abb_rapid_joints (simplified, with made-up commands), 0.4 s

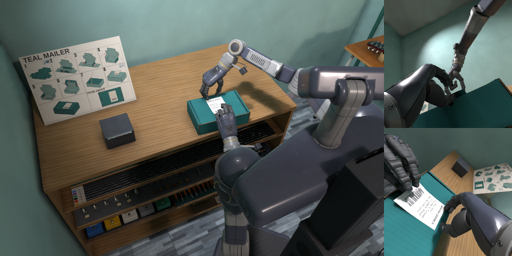R joints 6 84 -71 34 104 -80 -66, 623 -3 915, 0 1 -100, 0 100 1, 33, tips 15 23 124, 24 71 125, 7 70 125, -10 40 66, -21 39 59. L joints 13 -9 -44 100 -146 -27 140, 498 -1 929, 94 -24 -23, -24 -2 -97, 25, tips 13 -24 125, 24 -64 125, 6 -64 125, -10 -40 66, -21 -39 60. Torso joints 501. Base. Camera -267 511 1839, 60 -28 -75, -41 -91 1
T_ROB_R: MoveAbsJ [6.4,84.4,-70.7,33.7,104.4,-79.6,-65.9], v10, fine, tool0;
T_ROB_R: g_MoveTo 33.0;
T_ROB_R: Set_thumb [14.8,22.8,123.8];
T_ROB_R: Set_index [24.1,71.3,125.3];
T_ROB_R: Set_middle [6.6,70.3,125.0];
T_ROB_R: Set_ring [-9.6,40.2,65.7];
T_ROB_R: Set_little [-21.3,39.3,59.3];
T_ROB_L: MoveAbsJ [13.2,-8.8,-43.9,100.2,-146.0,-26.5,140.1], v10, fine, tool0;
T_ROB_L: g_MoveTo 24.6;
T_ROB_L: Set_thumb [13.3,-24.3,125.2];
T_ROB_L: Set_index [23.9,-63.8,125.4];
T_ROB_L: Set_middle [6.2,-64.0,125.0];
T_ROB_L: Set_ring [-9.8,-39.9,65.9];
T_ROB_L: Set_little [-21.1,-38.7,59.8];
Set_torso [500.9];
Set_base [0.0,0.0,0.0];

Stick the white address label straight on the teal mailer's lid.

T_ROB_R: MoveAbsJ [5.7,83.9,-71.1,31.8,103.9,-79.3,-66.9], v20, fine, tool0;
T_ROB_R: g_MoveTo 34.1;
T_ROB_R: Set_thumb [15.0,23.5,124.3];
T_ROB_R: Set_index [23.0,71.9,125.5];
T_ROB_R: Set_middle [5.9,72.4,126.3];
T_ROB_R: Set_ring [-9.6,40.2,65.8];
T_ROB_R: Set_little [-20.5,39.3,59.5];
T_ROB_L: MoveAbsJ [4.3,-12.2,-31.4,102.5,-147.7,-21.1,144.2], v150, fine, tool0;
T_ROB_L: g_MoveTo 18.1;
T_ROB_L: Set_thumb [17.4,-30.4,123.2];
T_ROB_L: Set_index [24.0,-64.0,125.5];
T_ROB_L: Set_middle [6.2,-64.1,125.0];
T_ROB_L: Set_ring [-9.9,-40.2,65.3];
T_ROB_L: Set_little [-20.8,-38.6,59.8];
Set_base [-0.1,0.1,0.0];
